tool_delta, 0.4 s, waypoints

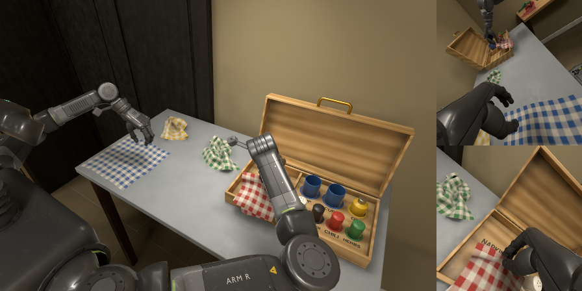R 151 610 602, -2 100 -4, 53 4 84, 0, tips 14 36 125, 23 49 125, 6 51 126, -10 43 56, -22 42 51. L -319 601 804, 0 100 0, -95 0 30, 34, tips 15 -23 124, 23 -71 125, 6 -72 125, -10 -40 66, -21 -39 59. Base. Camera 724, -1 62 79, 100 1 0

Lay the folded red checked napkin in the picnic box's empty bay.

R500541530505500500500t502519494i499493498m499492496r500500500l500500500 L500500500500500500501t500500500i500501500r500500500l500500499 B500500500
